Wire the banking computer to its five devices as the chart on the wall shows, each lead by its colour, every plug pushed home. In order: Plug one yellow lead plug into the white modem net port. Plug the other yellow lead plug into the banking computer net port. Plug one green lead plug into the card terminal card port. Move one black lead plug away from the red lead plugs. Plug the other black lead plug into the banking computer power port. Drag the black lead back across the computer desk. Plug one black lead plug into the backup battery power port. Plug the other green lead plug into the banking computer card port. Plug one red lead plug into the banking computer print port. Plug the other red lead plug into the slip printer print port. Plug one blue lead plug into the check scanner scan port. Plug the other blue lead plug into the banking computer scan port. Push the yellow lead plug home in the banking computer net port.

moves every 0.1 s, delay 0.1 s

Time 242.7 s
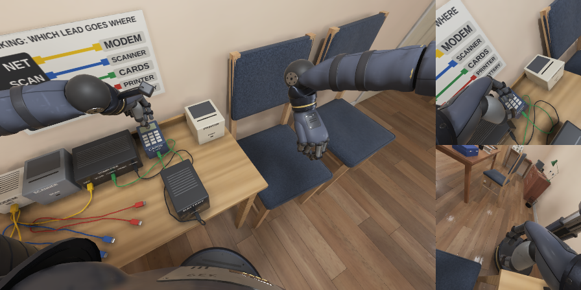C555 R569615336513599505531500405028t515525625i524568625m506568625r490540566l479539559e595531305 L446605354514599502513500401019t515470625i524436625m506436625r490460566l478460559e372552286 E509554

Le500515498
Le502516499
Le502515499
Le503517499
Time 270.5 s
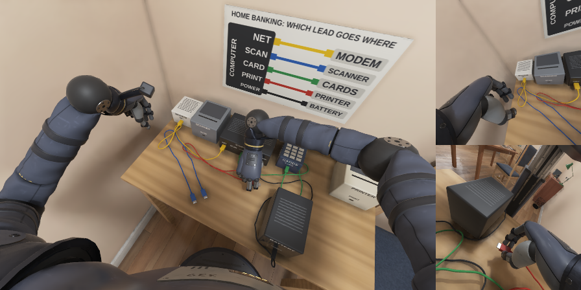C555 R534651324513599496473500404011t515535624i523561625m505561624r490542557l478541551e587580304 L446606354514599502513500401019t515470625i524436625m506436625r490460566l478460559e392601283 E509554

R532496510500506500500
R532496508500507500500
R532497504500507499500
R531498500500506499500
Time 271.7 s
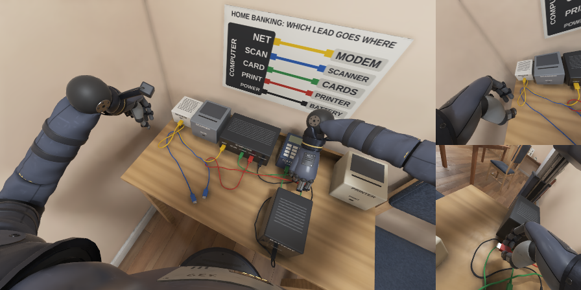C555 R576648320512599494456500410011t515535624i523561625m505561624r490543556l478541551e616573287 L446606354514599502513500401019t515470625i524436625m506436625r490460566l478460559e392601283 E509554

R525503483499501500500
R524504483499501500500
R524504483500501499500
R523504483500501499500
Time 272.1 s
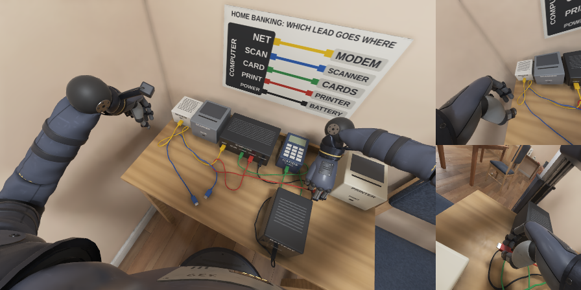C555 R586649314512599493454500411011t515535624i523561625m505561624r490543556l478541551e623572278 L446606354514599502513500401019t515470625i524436625m506436625r490460566l478460559e392601283 E509554

R522504484500502500500
R520504486
R514502491t503531485
R508501494
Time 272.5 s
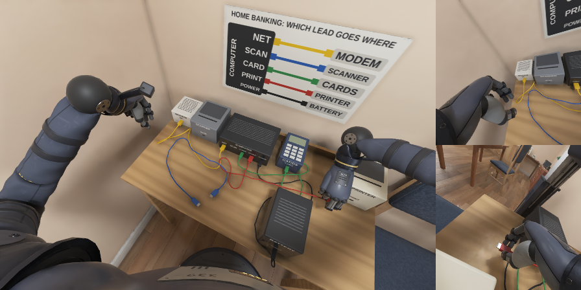C555 R596651306512599493452500412011t515535624i523561625m505561624r490543556l478541551e628570270 L446606354514599502513500401019t515470625i524436625m506436625r490460566l478460559e392601283 E509554

R504501497
hold
hold
hold
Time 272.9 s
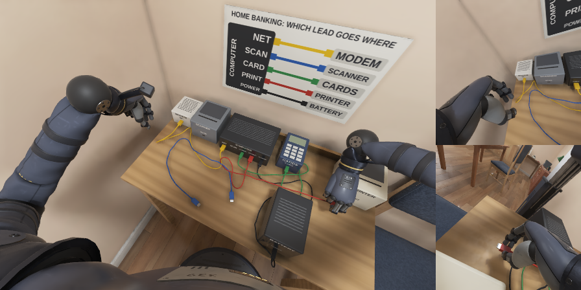C555 R599652305512599493452500412011t514535624i523561625m505561625r490543556l478541551e629570269 L446606354514599502513500401019t515470625i524436625m506436625r490460566l478460559e392601283 E509554

R503500498t503529487i498484494m500486494
R507500496t503527488i498485494m500487494
R513501491t503526489
R518501488500499500500t503525490i499486495m500488494
R521501486500498500500t503524490i499487495
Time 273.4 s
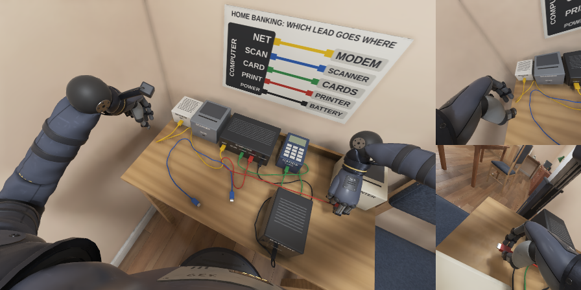C555 R601652304512599493452500412011t514535624i523561625m506562625r490543556l478541551e631570266 L446606354514599502513500401019t515470625i524436625m506436625r490460566l478460559e392601283 E509554

R523501484
R525502483500499500500t503523491i498488496m499489495
R525502484500498500500
R522501485500495500500
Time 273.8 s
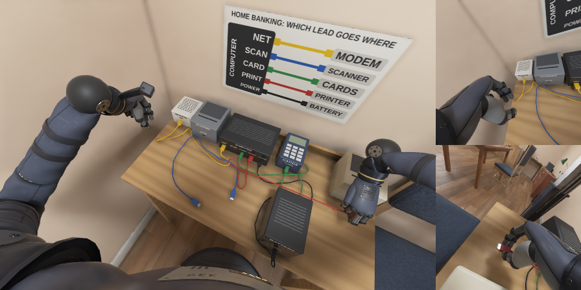C555 R612653296512599494454500411011t514535624i524560625m507562625r490543556l478541551e634567259 L446606354514599502513500401019t515470625i524436625m506436625r490460566l478460559e392601283 E509554

R518501485500491500500
R513501486500486500500t504523491i498489496
R508501487499481500500t504522491
R505501487499478499500
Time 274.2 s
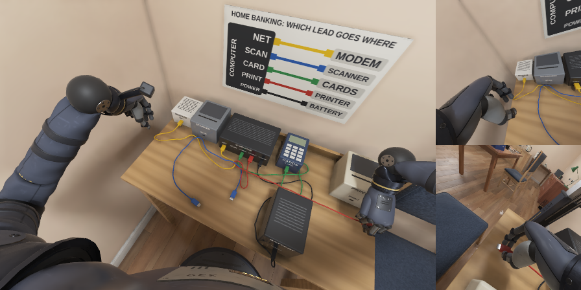C555 R620653290513599496467500406011t514534624i524560625m507562625r490543556l478541551e636565254 L446606354514599502513500401019t515470625i524436625m506436625r490460566l478460559e392601283 E509554

R503501488500476499500
R500499490500476500500t504523491
R497497492500476500500t504524490e502494497
R493496496500476500500
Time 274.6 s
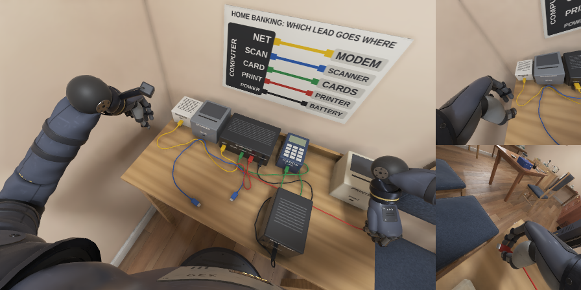C555 R621653285514599500502500400011t515534624i524560625m507561624r490543556l478541551e637564251 L446606354514599502513500401019t515470625i524436625m506436625r490460566l478460559e392601283 E509554

R489496498500476500500
R486498499500476500500i497488495
R486499499500476500500
R486499499500476500500
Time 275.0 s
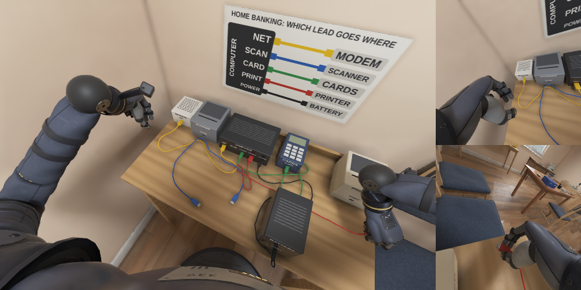C555 R616652284513599505538500408011t516534624i524561625m507561624r490543556l478541551e637563252 L446605354514599502513500401019t515470625i524436625m506436625r490460566l478460559e392601283 E509554

R485499499500476500500t502526490i498486495m499489495
R485500499500476500500t502526489m499488495
R486500499500477500500t503527489i498485495
R487501499500479500500t503526489i497486495
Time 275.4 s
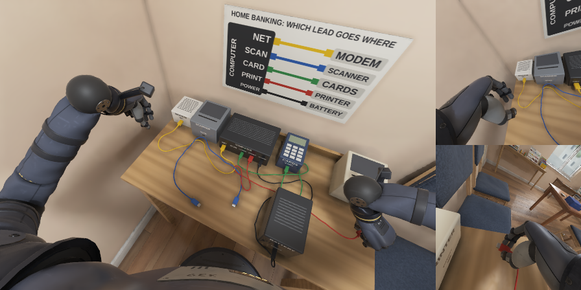C555 R610651284510599510569500428011t516535624i524561625m507561624r490543556l478541551e636565253 L446605354514599502513500401019t515470625i524436625m506436625r490460566l478460559e392601283 E509554

R489501500500481500500
R493500500500486500500t502525490m499489495
R496499500500492500500
R498500500t502524490i498487495
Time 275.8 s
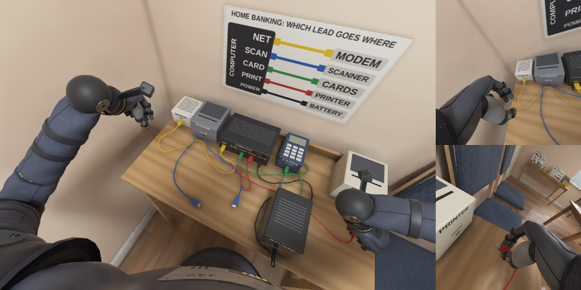C555 R605652284507599512587500450011t516535624i524561625m507561625r490543556l478541551e636566254 L446605354514599502513500401019t515470625i524436625m506436625r490460566l478460559e392601283 E509554

R499500500500499500500
hold
hold
R504502506
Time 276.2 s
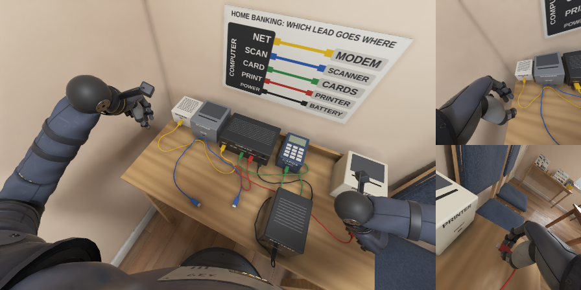C555 R604652284506599512588500453011t516534624i524561625m507561625r490543556l478541551e636566254 L446605354514599502513500401019t515470625i524436625m506436625r490460566l478460559e392601283 E509554

R508505513501500499500
R512509523e498499510
R515512530501500499500e497500513
R516512530502500499500e496502512
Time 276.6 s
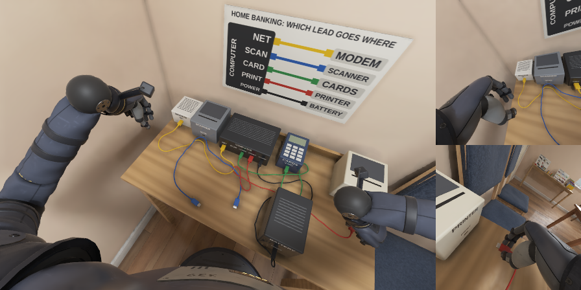C555 R608654290507599513588500453011t516534624i524561625m507561625r490543556l478541551e635566256 L446605354514599502513500401019t515470625i524436625m506436625r490460566l478460559e392601283 E509554

R514512526
R510508518
R506505510
hold
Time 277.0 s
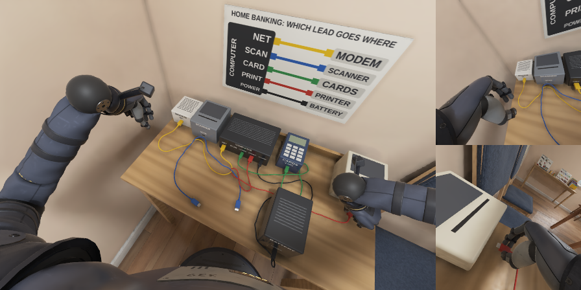C555 R614659301508599514588500453011t516534624i524561625m507561625r490543556l478541551e633567261 L446605354514599502513500401019t515470625i524436625m506436625r490460566l478460559e392601283 E509554

hold
R500500500
hold
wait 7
R501500502
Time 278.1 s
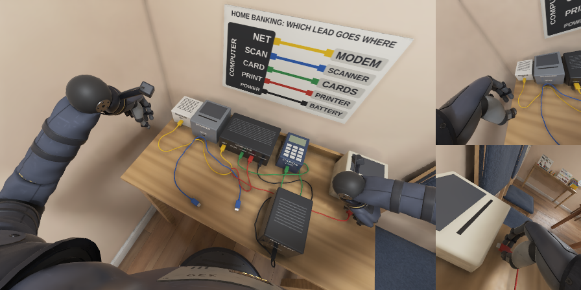C555 R614659302508599515588500453011t516534624i524561625m507561625r490543556l478541551e633568262 L446605354514599502513500401019t515470625i524436625m506436625r490460566l478460559e392601283 E509554

R503500505t501523491
R503500507
R503500507
R503499506
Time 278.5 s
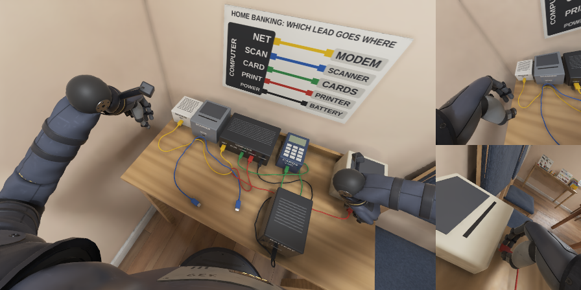C555 R615660304508599514588500453011t515534624i524560625m507561625r490543556l478541551e633568262 L446605354514599502513500401019t515470625i524436625m506436625r490460566l478460559e392601283 E509554

R503499506
R503500506
R502501506500501500500
R501500505
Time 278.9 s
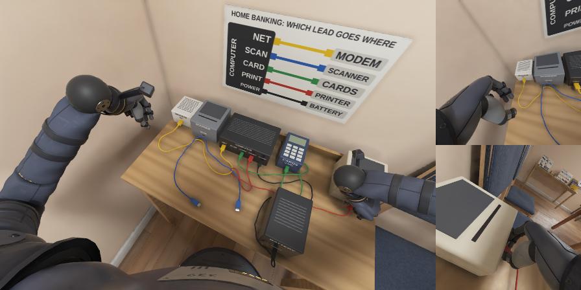C555 R617659307508599514588500453011t514534624i524560625m507561625r490543556l478541551e632568263 L446605354514599502513500401019t515470625i524436625m506436625r490460566l478460559e392601283 E509554

R501500504
Rt504524491i498488496
hold
R500500504t505528488i498486495m499487494
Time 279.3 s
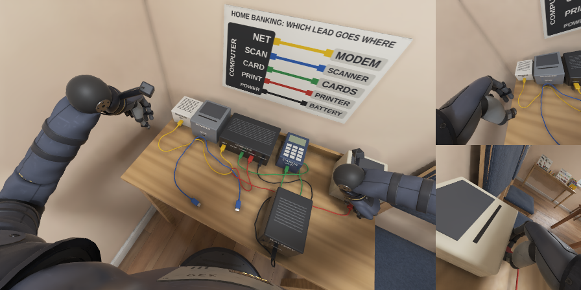C555 R617659307508599514588500452011t514534624i523560625m507561625r490543556l478541551e632568264 L446605354514599502513500401019t515470625i524436625m506436625r490460566l478460559e392601283 E509554

R501500506500500500500t505531486i498484494m498485493
R503501508t505532485i498484493
R503501510
R504500512501501500500
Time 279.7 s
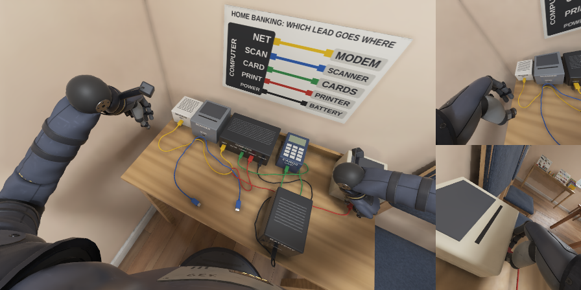C555 R617659308508599513587499452011t513535624i524560625m505561625r490543556l478541551e632568265 L446605354514599502513500401019t515470625i524436625m506436625r490460566l478460559e392601283 E509554

R504500513
R505501514t509532485i497485494
R505501513
R505500513501500500500
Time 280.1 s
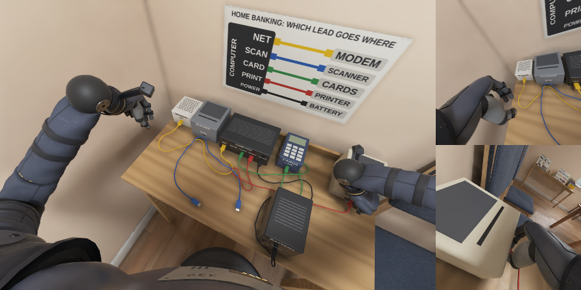C555 R618660311508599513587499451011t512535624i525559625m504561625r490543556l478541551e631568266 L446605354514599502513500401019t515470625i524436625m506436625r490460566l478460559e392601283 E509554

R505500512501501500500
R505500511
hold
hold
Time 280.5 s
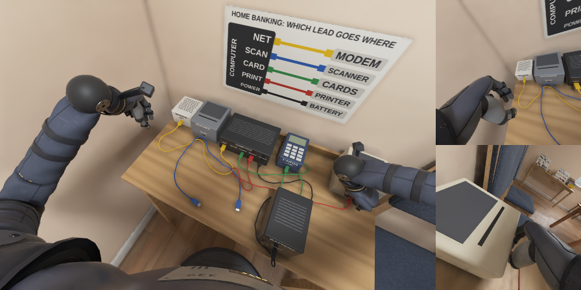C555 R619659313508599513586500450011t513535624i524560625m504561625r490543556l478541551e631568267 L446605354514599502513500401019t515470625i524436625m506436625r490460566l478460559e392601283 E509554

hold
R503501507
R504501508t510532485i497484494
R505500509
R505501509
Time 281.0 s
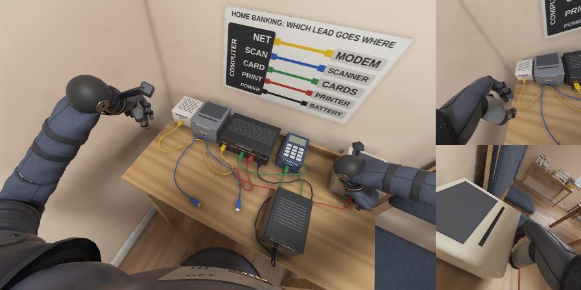C554 R619660314508599513586500450011t512535624i524560625m504561625r490543556l478541551e631568268 L446605354514599502513500401019t515470625i524436625m506436625r490460566l478460559e392601283 E509554

R505501509t506533484m501486493
hold
hold
hold
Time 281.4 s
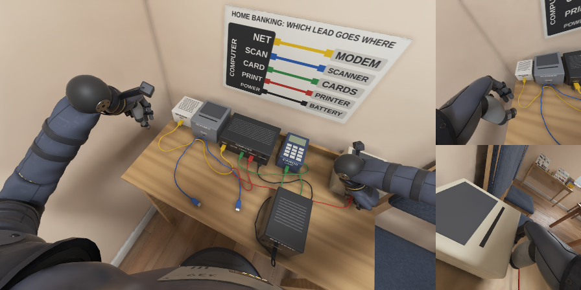C554 R620659314508599513586500449011t513535624i524560625m505561625r490543556l478541551e631568268 L446605354514599502513500401019t515470625i524436625m506436625r490460566l478460559e392601284 E509554

R503501508t503517494i499492497m500492497 L505506498500502500500t500505500i500495501m500496500
R503501507t500499500i500499500m500499500 L509513493500505500500
R502500505t500498500i500501500m500501500 L514522485499509500500i500497500
R501500503t500498500i500503500m500503500 L519531478499513500500e495508474
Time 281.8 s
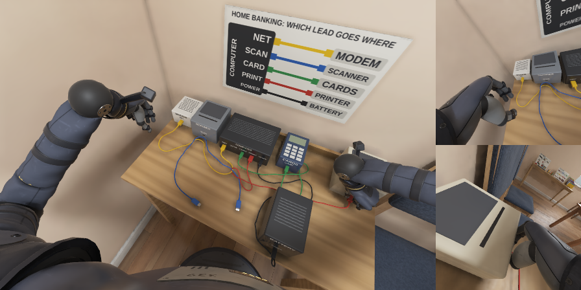C554 R620659314508599513586499449012t512533624i523560625m505561625r490543556l478541551e631568268 L447608352514599502509500400026t515474625i524432626m506433625r490460566l478460559e391602281 E509554

R500500501t501498500i501505500m500504500 L523538472500517500500e495510468
R500500499t501495500i501506500m500505500r500499502l500499501 L525541469500518500500e495508467
R500500499t502496500i501506501m501502500r500497503l501498505 L524542468500518500500e496506469
R501500499i501506501r500498506l500499504 L525541467500518500500e497505471
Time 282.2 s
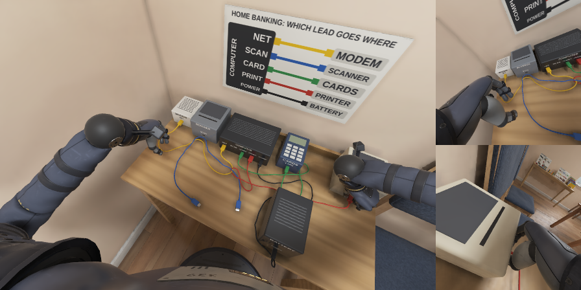C555 R619659313508599514586500450020t513530624i523563625m505566625r490542556l478541551e631568267 L457624340513599498485499401028t515475625i524432625m506432625r490460566l478460559e389605268 E509554

R500498498i501506501r500499504l501498504 L525542467500518499500e499504475
R500495498t501500500r500500503l501499504 L525541468500518499500e500504479
R499488498i500501500r500500502l501500504 L523538470500517500500e502504484
R498480497i500497500r500500502 L520533473500515500500e503503488
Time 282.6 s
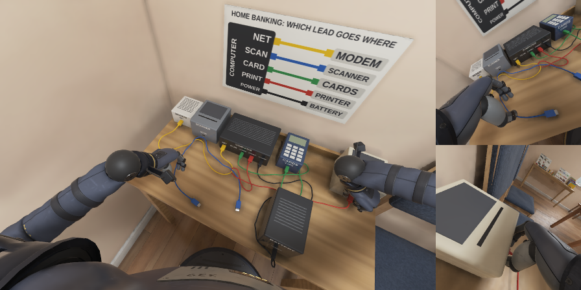C555 R619658313508599514587500450025t514528624i524570626m506566625r490540562l479539556e631568266 L468642325512599494459500409028t515475625i524432625m506432625r490460566l478460559e389608257 E509554

R497469495r500500502l500500502 L514525480500511500500
R498460495r500500502 L509515488500506499500
R498458497r500500502 L504506495500503499500
R499461499 L501502498
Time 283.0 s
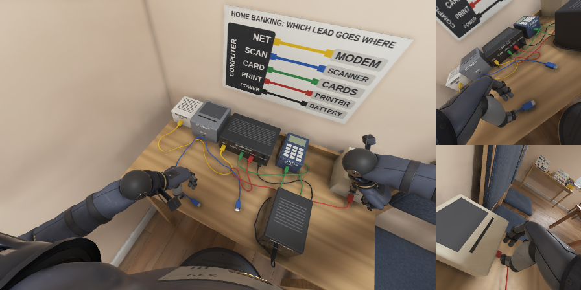C555 R618645311508599514587500450024t515527624i524567626m506566625r490540564l479539560e634562261 L474654316511599492444500417028t515475625i524432625m506432625r490460566l478460559e390609253 E509554

R499471500
R500482500
R500492500
hold
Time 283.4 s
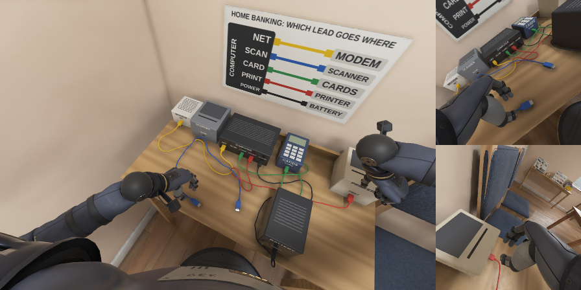C555 R618632311508599514587500450024t515527624i524567626m506566625r490540566l479539560e636558258 L475654316512599492443500418028t515475625i524432625m506432625r490460566l478460559e390609253 E509554

R500500500
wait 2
L502504498
L505509496
L508516493
